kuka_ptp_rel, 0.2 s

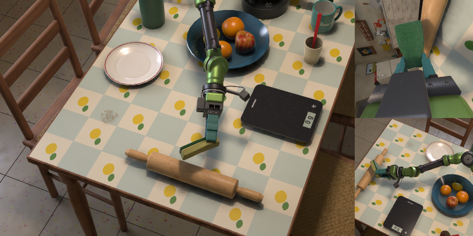R joints 29 66 52 79 18 -18 25, 706 69 860, 89 27 -38, -32 -24 -92, 40. Camera 1575 419 2180, -54 -28 -79, -40 91 -5

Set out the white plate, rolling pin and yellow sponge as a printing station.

PTP_REL {A1 -8.12, A2 -6.87, A3 -12.47, A4 -0.75, A5 2.34, A6 8.99, A7 -5.85}
GRIP(37.6)
